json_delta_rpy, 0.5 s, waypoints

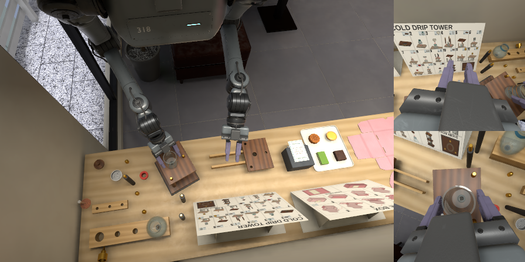R 285 -74 228, 43 25 -87, 50 -87 0, 73. L 358 167 357, 79 -18 -59, -26 -96 -5, 26. Base. Camera 604 -8 1164, -42 7 -90, 15 99 0

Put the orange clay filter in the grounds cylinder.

{"right": {"position": {"x": 0.7, "y": -12.0, "z": 64.0}}}
